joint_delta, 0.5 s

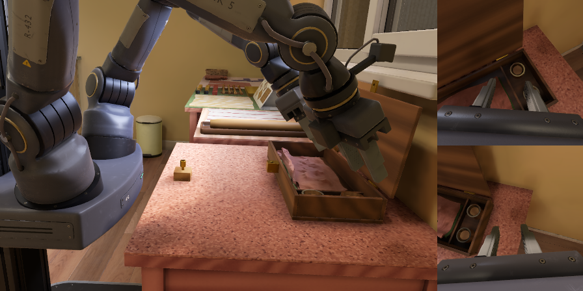R joints 22 24 15 89 -9 33 -30, 599 -300 148, 55 20 -81, 34 -94 0, 37. L joints -44 49 -13 80 -27 28 19, 593 -117 140, 57 -24 -78, -52 -84 -12, 50. Torso joints 389. Base. Camera 374 -779 314, 1 96 -28, 100 1 4

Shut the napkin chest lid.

R500500500500500500500500 L217597045655501167819487 B500500500
